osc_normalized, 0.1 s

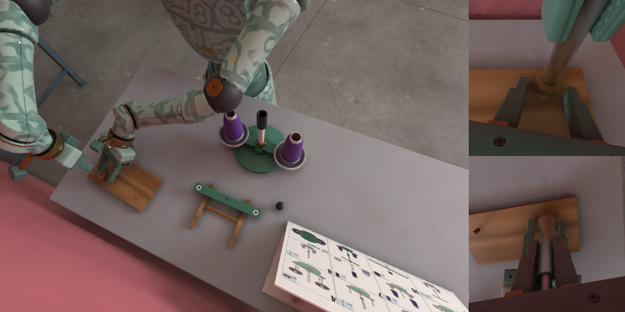R 647 -121 120, 0 1 -100, -1 -100 -1, 15. L 636 -118 27, 74 -25 -62, -32 -95 0, 43. Base. Camera 652 394 748, -30 -23 -93, -44 89 -8

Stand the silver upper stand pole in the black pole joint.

[0.001, 0.000, 0.019, 0.000, 0.000, 0.000, 0.97, -0.002, 0.003, -0.006, 0.000, 0.000, 0.000, 0.23, 0.000, 0.000, 0.000]
